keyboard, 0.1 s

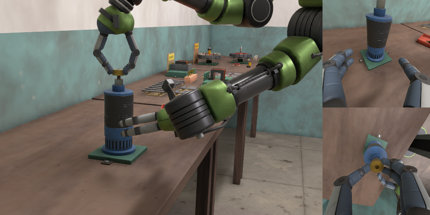R -106 127 977, 5 100 1, 99 -5 14, 22, tips 0 -20 144, 12 19 147, -12 18 146. L -31 248 895, -63 34 70, 75 0 66, 104, tips 0 61 145, 12 -60 147, -12 -60 147. Base. Camera 357, 1 23 97, 100 -2 0

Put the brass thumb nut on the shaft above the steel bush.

R> f2 x15
